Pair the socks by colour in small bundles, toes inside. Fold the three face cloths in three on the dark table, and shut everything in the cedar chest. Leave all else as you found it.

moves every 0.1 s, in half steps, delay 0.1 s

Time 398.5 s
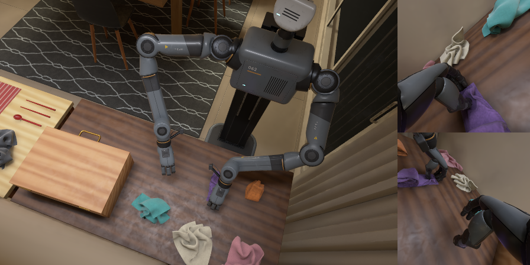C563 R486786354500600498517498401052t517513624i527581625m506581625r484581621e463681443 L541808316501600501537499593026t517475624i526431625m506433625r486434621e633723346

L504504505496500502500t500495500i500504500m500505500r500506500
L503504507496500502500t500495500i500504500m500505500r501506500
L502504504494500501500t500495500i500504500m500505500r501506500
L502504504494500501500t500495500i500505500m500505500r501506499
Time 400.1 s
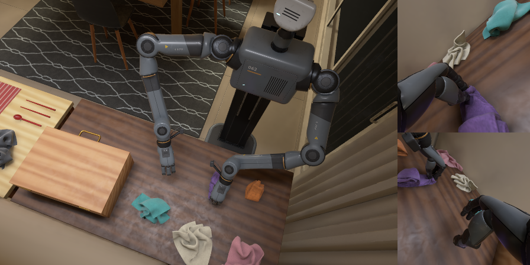C563 R486786354500600498517498401052t517513624i527581625m506581625r484581621e463681443 L542808318498600495537505593000t516462625i524448625m506448626r487452621e635725347

L502492501497500501500
L503484502496500502500
L504480505495500504500e510490492
L503476509493500503500
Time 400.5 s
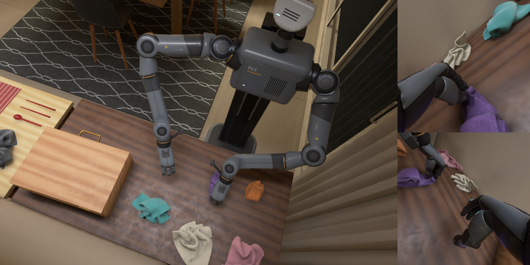C563 R486787354500600498517498401052t517513624i527581625m506581625r484581621e463681443 L542805318497600493537508593000t516462625i524448625m506448626r487452621e637724346

L502476511493500503500
L505476511493500503500
L507478514492502504500
L508480520491502503500
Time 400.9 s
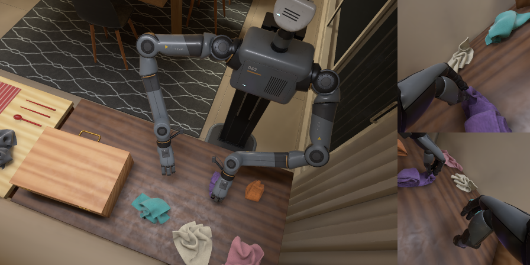C563 R486787354500600498517498401052t517513624i527581625m506581625r484581621e463681443 L543800321495599488537513592000t516462625i524448625m506448626r487452621e640723346

L509484523493502503500
L509488523496502502500
L509492523496502502500
L509494523497502501500
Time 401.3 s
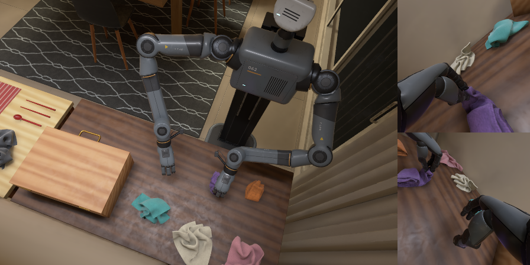C563 R486786354500600498517498401052t517513624i527581625m506581625r484581621e463681443 L545797325492598483538519590000t516462625i524448625m506448626r487452621e643724346

L510496524497504501500e508498498
L512498525497504501500e508496498
L510498524
L510500524500504500500
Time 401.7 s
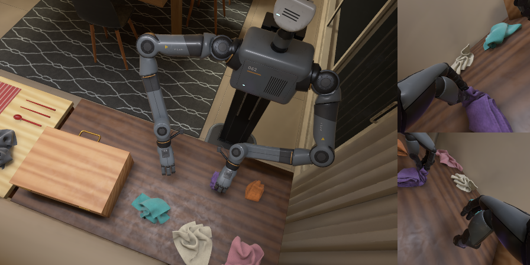C563 R486786354500600498517498401052t517513624i527581625m506581625r484581621e463681443 L547796330491598481540521589000t516462624i524448625m506448626r487452621e645723346

L510504524
L510508524501504498500
L507510522501504498500
L507510519503504499500
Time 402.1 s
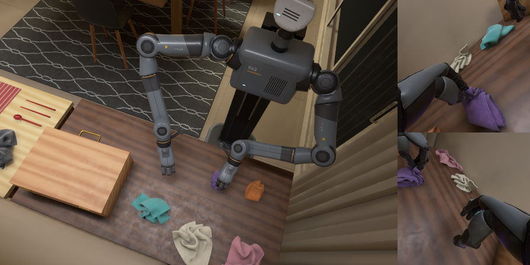C563 R486787354500600498517498401052t517513624i527581625m506581625r484581621e463681443 L549797336491598482543520588000t516462624i524448625m506448626r487452621e647725347

L504510515
L503508509
L503504507
hold
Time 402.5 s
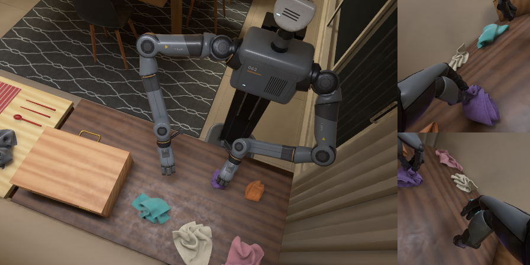C563 R486787354500600498517498401052t517513624i527581625m506581625r484581621e463681443 L550799338491598483544519588000t516462624i524448625m506448626r487452621e648725348

hold
hold
hold
L502500504504502498500t505468486i499515493m500511494r500499500
L504500508508502496500t503480492i499509496m500506496r500497500
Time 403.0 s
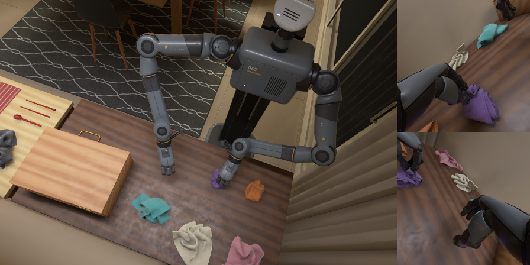C563 R486787354500600498517498401052t517513624i527581625m506581625r484581621e463681443 L550799339492598484545518588000t516462625i524448625m506448626r487452621e648725348

L505498511509500494500t501499498i500496499m500495498r499489501
L505498511509500494500t501498499i500499500m500499498r500495500e498492492
L503498509509500497500t501504500i501493500m500495499r499493500e498490492
L504498508509500497500t501503500i500496500r500497500
